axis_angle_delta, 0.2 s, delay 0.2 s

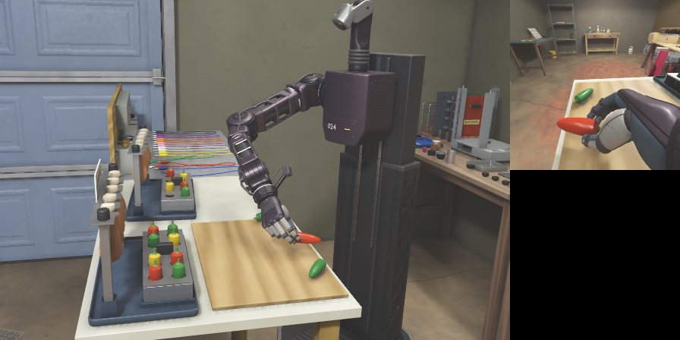R 501 178 53, -39 52 -76, 80 60 0, 21, tips 12 22 105, 21 56 106, 6 56 106, -8 34 53, -17 33 47. Base. Camera 1344 952 535, -65 -71 -27, -74 67 2

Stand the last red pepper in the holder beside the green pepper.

position: 1.6 -10.7 4.3; rotation: -0.73 -0.65 0.21 18.3; gripper: 0.6; thumb: 0.2 0.8 -0.2; index: -0.1 -0.5 -0.1; middle: -0.1 -0.3 -0.1; ring: 0.0 0.1 -0.2; little: 0.0 0.1 -0.1
base: 0.0 0.0 0.0
